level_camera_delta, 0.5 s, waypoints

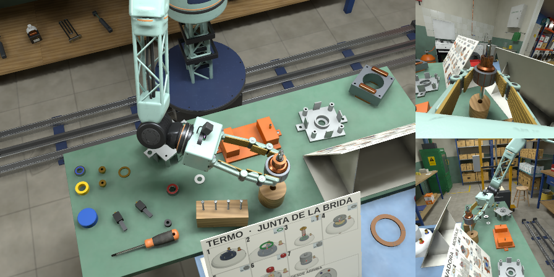R 144 1098 596, 95 20 -26, -26 0 -97, 68. Base. Camera 1286, -2 85 53, 100 3 0

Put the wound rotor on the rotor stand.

R500510500499500498489 B500501500
